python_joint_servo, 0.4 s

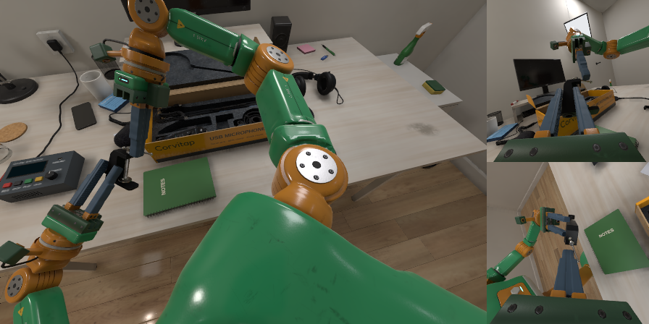R joints 91 56 -68 88 -57 91 29, 376 -131 233, -2 64 -77, 17 -76 -63, 0. L joints 34 8 -28 63 -49 66 -104, 420 -77 202, 7 -95 30, -99 -11 -12, 22. Torso joints 713. Camera 88 -61 518, 27 -46 -85, -86 -51 0
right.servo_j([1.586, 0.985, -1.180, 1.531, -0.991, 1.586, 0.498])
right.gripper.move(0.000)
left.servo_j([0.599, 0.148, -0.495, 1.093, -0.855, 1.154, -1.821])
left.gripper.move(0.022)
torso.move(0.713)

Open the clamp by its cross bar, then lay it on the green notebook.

right.servo_j([1.583, 0.843, -1.204, 1.195, -1.047, 1.669, 0.304])
left.servo_j([0.599, 0.146, -0.491, 1.090, -0.851, 1.160, -1.826])
left.gripper.move(0.000)
